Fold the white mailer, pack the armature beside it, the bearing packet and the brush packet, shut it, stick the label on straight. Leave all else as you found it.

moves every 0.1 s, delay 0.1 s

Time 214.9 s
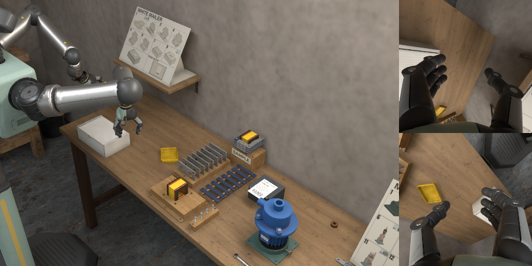C535 R422787656500600510400500498060t500460645i523539647m500538647r477539647e439691581 L373785738530581550539442571075t500547645i523454647m500455647r477455647e308683742

B507471485
B509464482
B510458479
B511453476
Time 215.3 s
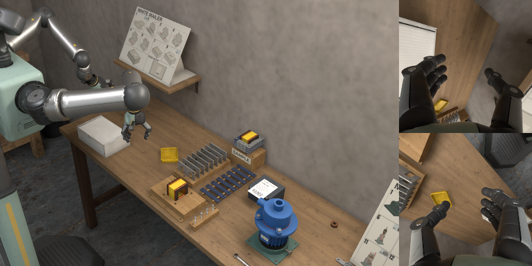C535 R435787645500600510400500502060t500460645i523539647m500538647r477539647e448691569 L389785729532581549542442569075t500547645i523454647m500455647r477455647e324683735

B512448473
B513443471
B514439468
B515437467
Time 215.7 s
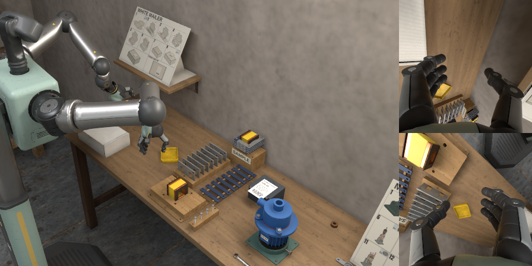C535 R457787621501600510401500510060t500460645i523539647m500538647r477539647e464691545 L418785709536581546548442566075t500547645i523454647m500455647r477455647e354683720

B516434466
B515433466
B515431465
B516432465
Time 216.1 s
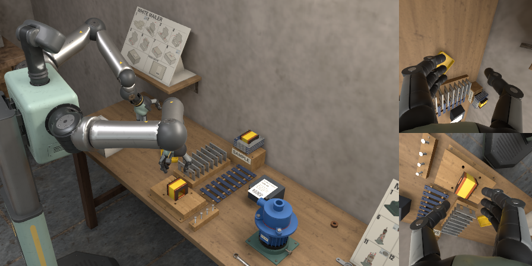C535 R482787589502600510402500520060t500460645i523539647m500538647r477539647e480691513 L452785680540581542554442560075t500547645i523454647m500455647r477455647e389683699

B516434466
B515436467
B514439469
B513443471
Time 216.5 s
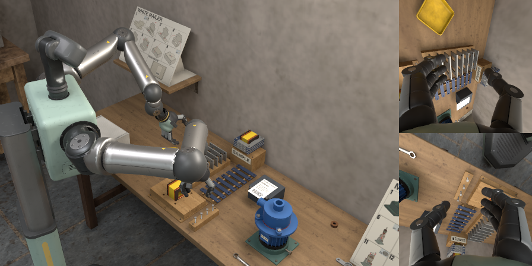C535 R504787554503600510405500531060t500460645i523539647m500538647r477539647e495691478 L484785647544581538561442554075t500547645i523454647m500455647r477455647e423683672

B513447473
B512451475
B510458478
B509463481
